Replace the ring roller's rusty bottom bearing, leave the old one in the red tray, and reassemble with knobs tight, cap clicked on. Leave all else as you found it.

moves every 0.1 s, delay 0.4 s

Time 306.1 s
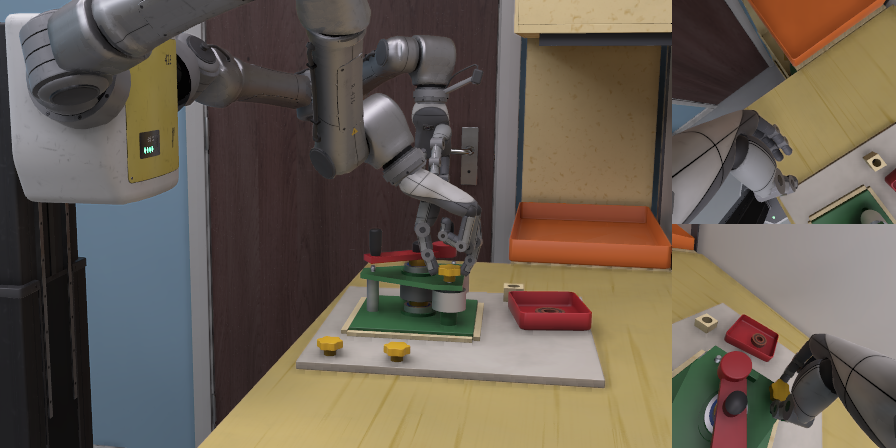C511 R540578580502600500598498482018t514526634i516571636m507549568r489547560e490470520 L542559669489571430489429430030t515473635i526426636m507426635r489457571e485523750

R498497498501455500500t499494500i500509500m500500506
R498498498501446500500t500498500m499500506r500499506e481503471
R498499498501442500500m499500506r500499506
R499499499501440500500m500499505r500499505
R500498499501440500500m500499504r500499504e507500509
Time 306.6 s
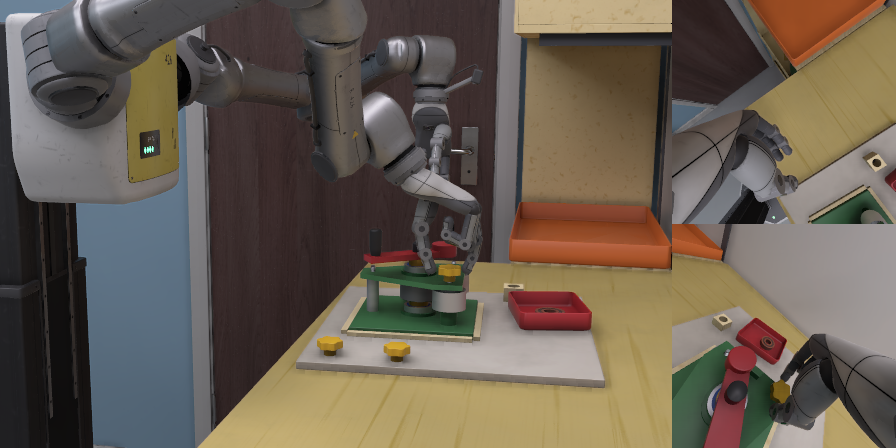C511 R540577580502600499599498513028t513520634i516579636m507548571r489546563e485474509 L542559669489570430489429430030t515473635i526426636m507426635r489457571e485523750

R499498498501440500500
R498499497500440501500e521518521
R499499498500440501500e524532521
R499500497500441501500
R499500497499441501500e529532539
